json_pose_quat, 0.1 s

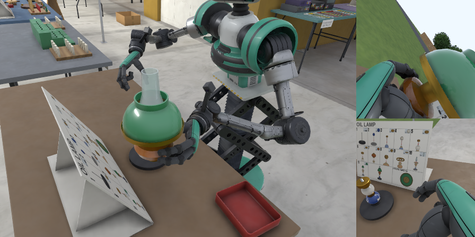R 500 6 180, -18 62 -76, 96 27 -1, 72, tips 15 4 124, 24 91 125, 6 91 125, -10 40 66, -21 39 60. L 563 456 243, 100 0 5, 0 -100 4, 80, tips 13 3 125, 23 -91 126, 5 -93 125, -8 -30 77, -22 -42 51. Base. Camera 712 898 618, -34 -76 -55, -92 38 5
{"right": {"position": [0.500, 0.006, 0.180], "rotation": [0.279, -0.569, -0.746, -0.203], "gripper": 0.072, "thumb": [0.015, 0.004, 0.124], "index": [0.024, 0.091, 0.125], "middle": [0.006, 0.091, 0.125], "ring": [-0.010, 0.040, 0.066], "little": [-0.021, 0.039, 0.060]}, "left": {"position": [0.563, 0.456, 0.243], "rotation": [0.013, 0.691, 0.013, 0.723], "gripper": 0.080, "thumb": [0.013, 0.003, 0.125], "index": [0.023, -0.091, 0.126], "middle": [0.005, -0.093, 0.125], "ring": [-0.008, -0.030, 0.077], "little": [-0.022, -0.042, 0.051]}, "base": [0.000, 0.000, 0.000]}

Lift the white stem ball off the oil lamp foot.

{"right": {"position": [0.509, 0.073, 0.171], "rotation": [0.261, -0.593, -0.733, -0.206], "index": [0.024, 0.090, 0.125], "little": [-0.021, 0.038, 0.060]}, "left": {"position": [0.563, 0.456, 0.245], "rotation": [0.013, 0.690, 0.012, 0.724], "gripper": 0.065, "thumb": [0.019, -0.044, 0.122], "index": [0.022, -0.069, 0.125], "middle": [0.006, -0.070, 0.122], "ring": [-0.009, -0.031, 0.080], "little": [-0.022, -0.042, 0.050]}}
